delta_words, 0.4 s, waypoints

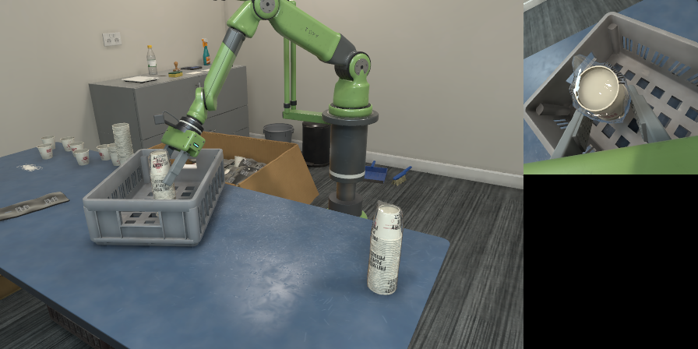R -261 372 895, -49 74 -47, -70 0 72, 51. Camera 491, -1 38 93, 100 3 0

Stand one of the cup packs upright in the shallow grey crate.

R down 11 tipaway 0 close 3
